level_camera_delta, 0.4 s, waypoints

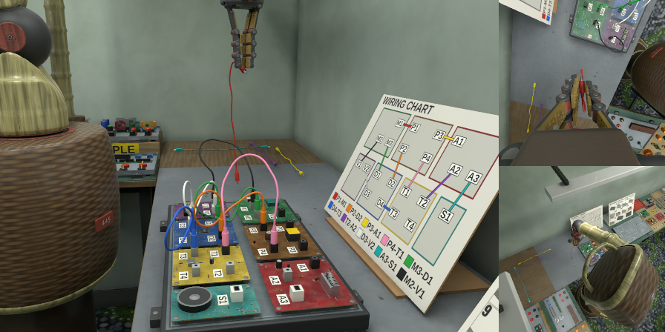R -16 9 1000, 2 100 -1, -88 1 -47, 10. Base. Camera 1160, 0 26 97, 100 -1 0

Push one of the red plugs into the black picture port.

R500500500500500500497 B500500500
